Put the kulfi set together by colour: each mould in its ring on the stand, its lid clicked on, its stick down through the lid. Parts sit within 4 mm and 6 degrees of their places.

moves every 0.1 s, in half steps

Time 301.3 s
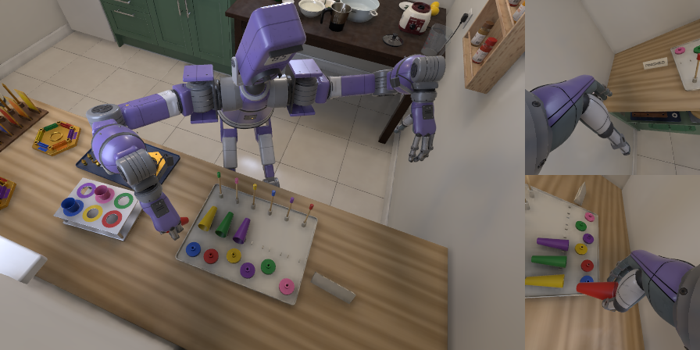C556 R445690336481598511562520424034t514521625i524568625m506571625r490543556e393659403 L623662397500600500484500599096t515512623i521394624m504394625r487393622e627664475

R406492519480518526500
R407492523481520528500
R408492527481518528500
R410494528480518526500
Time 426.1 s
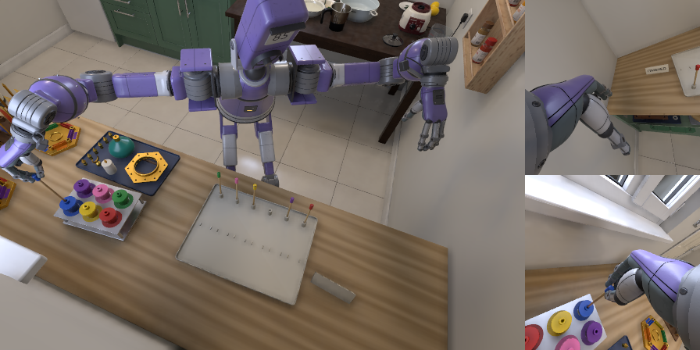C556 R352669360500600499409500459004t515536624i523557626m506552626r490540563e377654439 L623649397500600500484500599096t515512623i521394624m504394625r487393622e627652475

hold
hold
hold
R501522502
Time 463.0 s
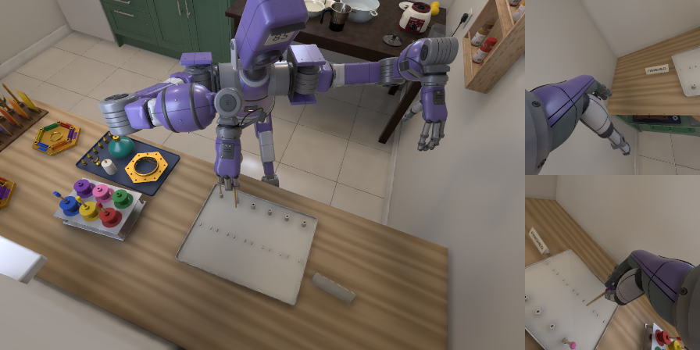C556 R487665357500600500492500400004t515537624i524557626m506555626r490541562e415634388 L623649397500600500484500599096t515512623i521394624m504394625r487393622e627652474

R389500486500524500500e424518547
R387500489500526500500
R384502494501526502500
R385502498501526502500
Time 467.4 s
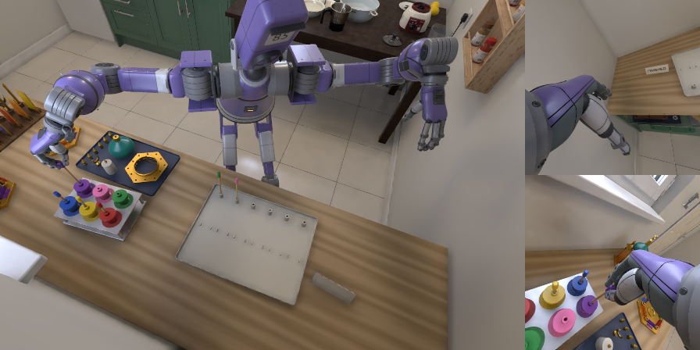C556 R357680378500600499406500467004t515537624i524557626m506555626r490541562e375660457 L623649397500600500484500599096t515512623i521394624m504394625r487393622e627652474

R502558501e503512518 Le501500502
R502550501
R502540499
R501530502
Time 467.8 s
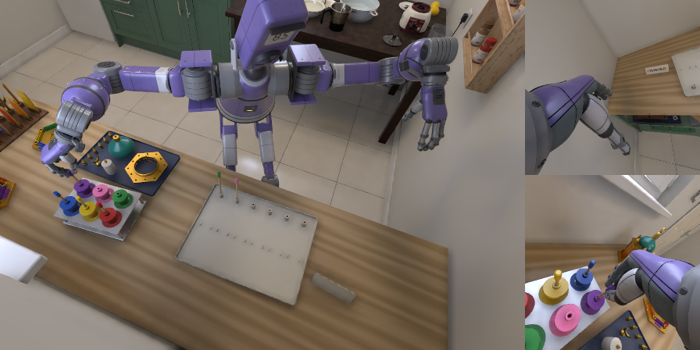C556 R358690379500600499405500467004t515537624i524557626m506555626r490541562e376662461 L623649397500600500484500599096t515512623i521394624m504394625r487393622e627652474

R501522502
R500512500
hold
hold
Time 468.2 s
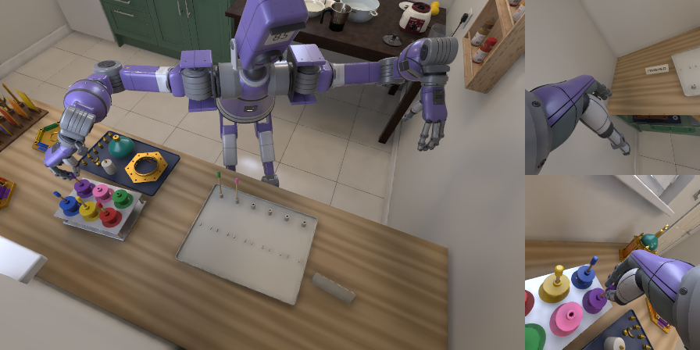C556 R358694379500600499406500467004t515537624i524557626m506555626r490541562e376662461 L623649397500600500484500599096t515512623i521394624m504394625r487393622e627652474

hold
Rt500502500i499498500
Rt500501500i500499500m500499500
Rt500499500i500501500m500501500
Rt500498500i500502500m500502500
Rt500498500i500503500m500503500
Rt500497500i500503500m500504500
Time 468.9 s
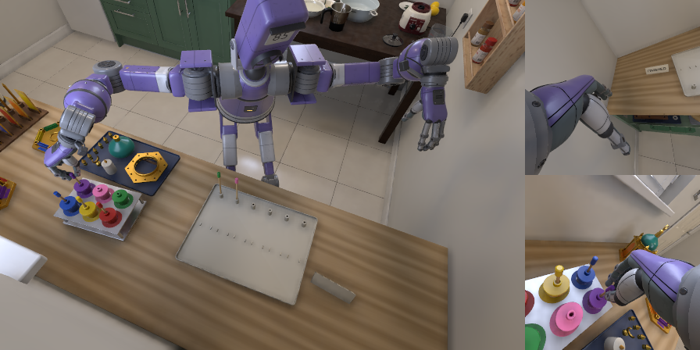C556 R358694379500600499406500467009t515535625i524559626m506558626r490541562e376662461 L623649397500600500484500599096t515512623i521394624m504394625r487393622e627652474

Rt500492500i500508500m500510500r500499502
Rt500492500i500508500m500510500r500499503
Rt500493500
Rr500500502
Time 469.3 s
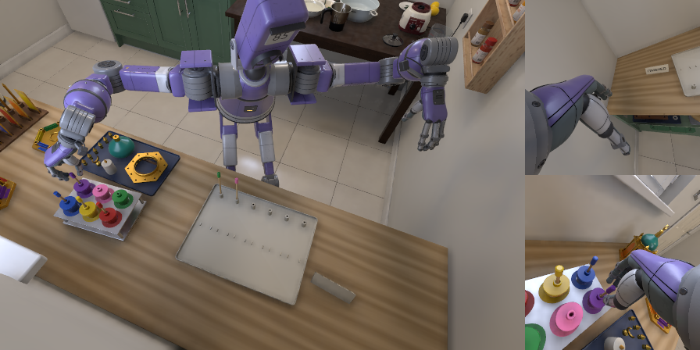C556 R358694379500600499406500467026t515526624i524568626m506568626r490540565e376662461 L623649397500600500484500599096t515512623i521394624m504394625r487393622e627652474

hold
Rr500500501
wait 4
R500488500500496500500
R500470500500486500500
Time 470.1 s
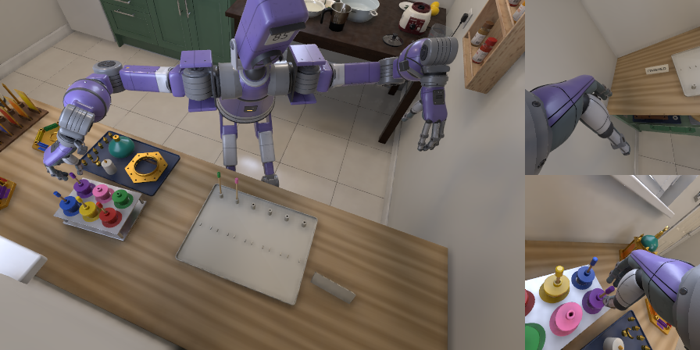C556 R358692379500600499406500465027t515526624i524568626m506568626r490540566e376662461 L623649397500600500484500599096t515512623i521394624m504394625r487393622e627652474

R504456501500476500500
R512450499500470500500
R526460497500466500500
R542474493500462500500e502510506
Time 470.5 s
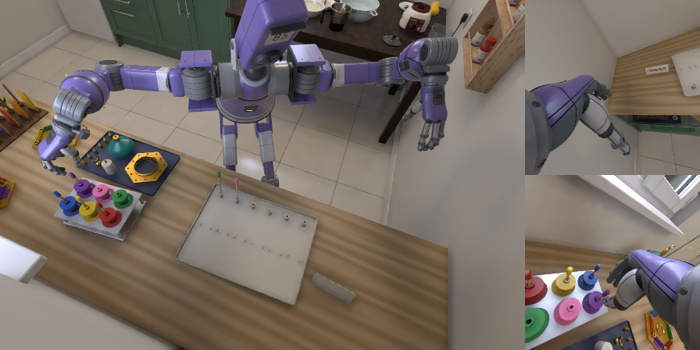C556 R362683378500600499417500444027t515526624i524568626m506568626r490540566e376662463 L623649397500600500484500599096t515512623i521394624m504394625r487393622e627652474

R552488492500462500500
R556496491500462500500
R556498493500462500500
R560498492500460500500
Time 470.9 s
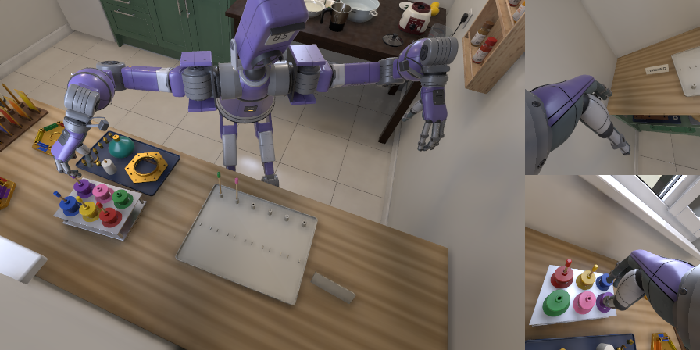C556 R373682377500600499434499425027t515526624i524568626m506568626r490540566e376663464 L623649397500600500484500599096t515512623i521394624m504394625r487393622e627652474

R558498491500462500500
R558498491500462500500e500508494
R559498490499460498500
R560498492499460498500
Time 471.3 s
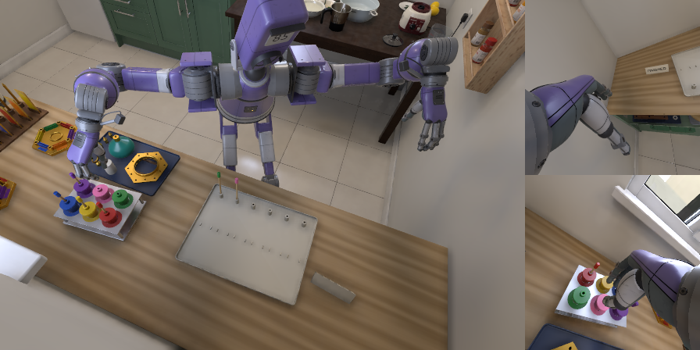C556 R387682375500600499461499408027t515526624i524568626m506568626r490540566e376664464 L623649397500600500484500599096t515512623i521394624m504394625r487393622e627652474

R558498493500462500500
R561498494502462499500
R561498494502462499500
R561498496499462498500
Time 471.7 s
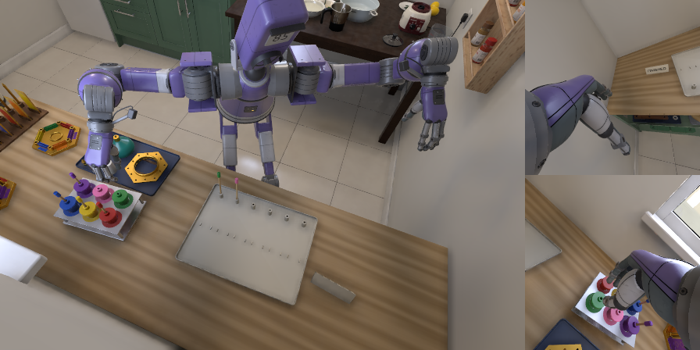C556 R398681374499600500485500401027t515526624i524568626m506568626r490540566e376663462 L623649397500600500484500599096t515512623i521394624m504394625r487393622e627652474

R561498496499462498500e499504482
R561498496500462500500
R564498497500462500500
R566500499500460500500
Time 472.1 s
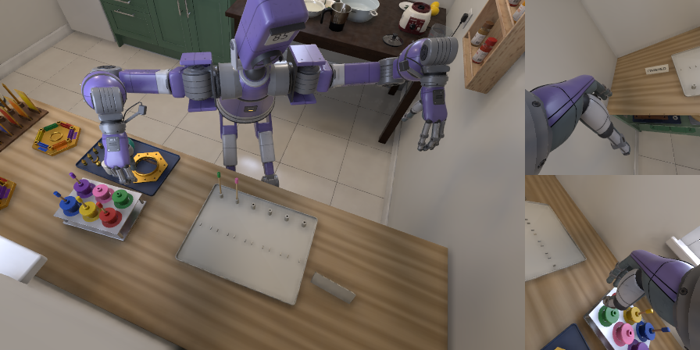C556 R411681373499600500513500401027t515526624i524568626m506568626r490540566e376663458 L623649397500600500484500599096t515512623i521394624m504394625r487393622e627652474

R566498501500460500500
R566498501500462500500
R567498503499462498500
R567498503501462498500
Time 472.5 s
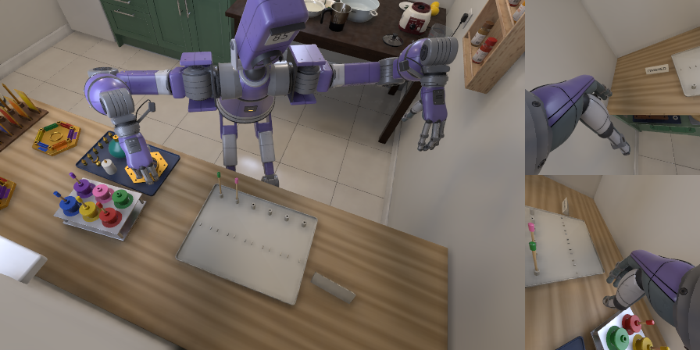C556 R427680373500600499545499410027t515526624i524568626m506568626r490540566e375660452 L623649397500600500484500599096t515512623i521394624m504394625r487393622e627652474

R568498505500462500500
R568498505500460500500
R568498507500462500500
R568498507500464500500
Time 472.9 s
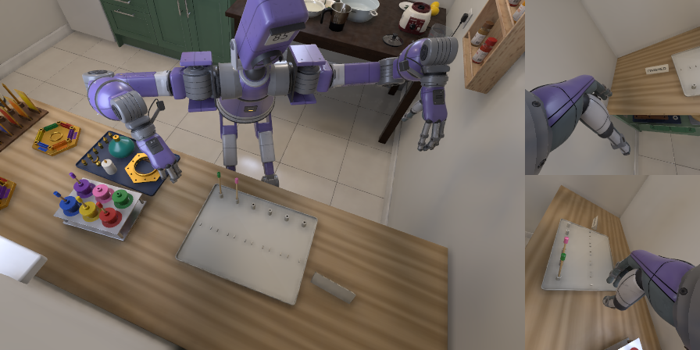C556 R442680375499600499568500427027t515526624i524568626m506568626r490540566e376657443 L623649397500600500484500599096t515512623i521394624m504394625r487393622e627652474

R570498508499462498500
R570498508501462498500
R570500508502462499500
R571498510500462500500
